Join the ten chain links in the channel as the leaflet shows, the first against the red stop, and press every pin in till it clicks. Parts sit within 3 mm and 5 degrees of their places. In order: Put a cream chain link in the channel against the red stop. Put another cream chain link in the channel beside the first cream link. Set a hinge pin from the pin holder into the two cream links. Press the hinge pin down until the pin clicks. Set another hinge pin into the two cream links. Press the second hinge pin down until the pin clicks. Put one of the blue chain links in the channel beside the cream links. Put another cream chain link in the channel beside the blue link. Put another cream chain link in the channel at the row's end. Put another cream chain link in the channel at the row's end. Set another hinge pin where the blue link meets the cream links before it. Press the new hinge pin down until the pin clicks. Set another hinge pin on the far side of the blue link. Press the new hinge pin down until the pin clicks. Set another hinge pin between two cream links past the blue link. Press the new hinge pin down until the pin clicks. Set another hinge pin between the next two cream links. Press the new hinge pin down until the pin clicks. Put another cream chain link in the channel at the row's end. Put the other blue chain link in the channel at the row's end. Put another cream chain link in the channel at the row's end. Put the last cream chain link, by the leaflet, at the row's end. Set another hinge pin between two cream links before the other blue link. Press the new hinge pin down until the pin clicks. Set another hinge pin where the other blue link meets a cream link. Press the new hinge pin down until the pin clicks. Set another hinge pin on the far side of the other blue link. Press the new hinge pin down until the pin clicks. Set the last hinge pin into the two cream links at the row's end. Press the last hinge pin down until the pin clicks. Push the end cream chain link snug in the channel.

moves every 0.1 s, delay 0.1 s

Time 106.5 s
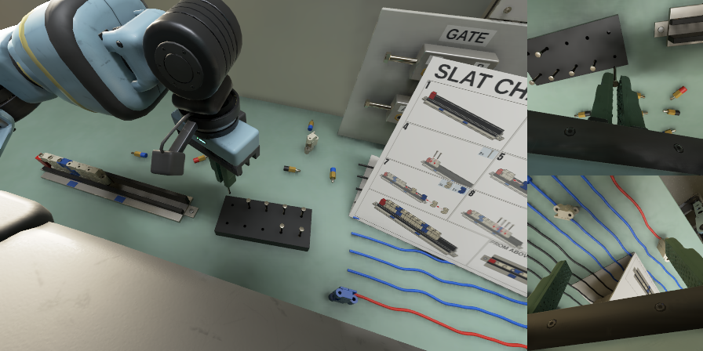C554 R655573241499600500426500432110e637551173 L486582303500600500420500561007e411541316 E517554

L451495511499500500500
L448495511499500500500
L448496512
L448497512
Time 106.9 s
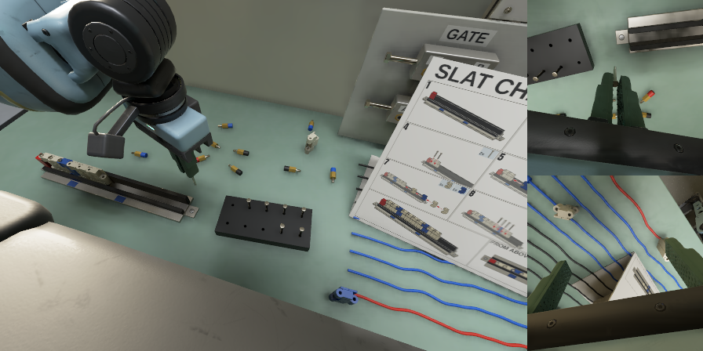C554 R655573240499600500426500432110e637551173 L467580307500600500420500561007e392542306 E517554

L447498512
L447498512
L447498512500500500500
L448500512
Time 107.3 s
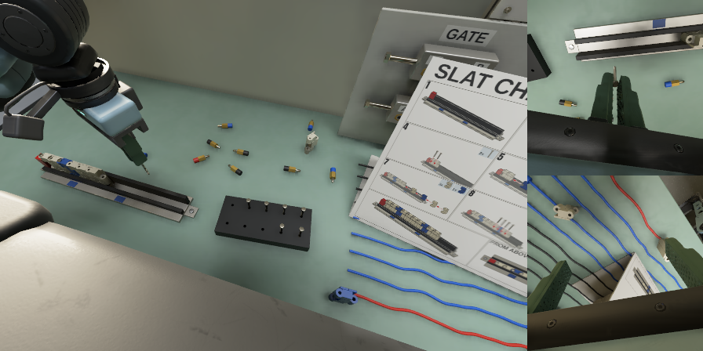C554 R655573241499600500426500432110e637551173 L444578313500600500420500561007e373541289 E517554

L448501513
L448502512
L447503512500500500500
L448504512
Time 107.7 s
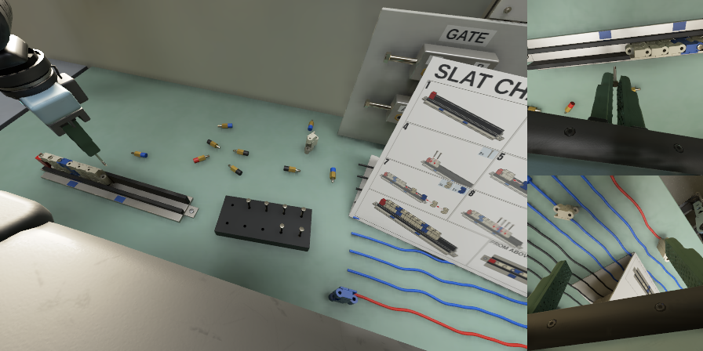C554 R655573241499600500426500432110e637551173 L421579318500600500421500561007e362539271 E517554

L455505511
L464506508
L479504505
hold
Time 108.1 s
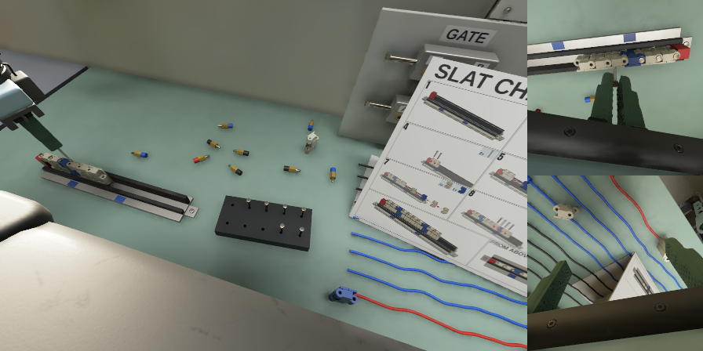C554 R655573241499600500426500432110e637551173 L401581323500600500421501561007e358537260 E517554

hold
hold
hold
L500504500
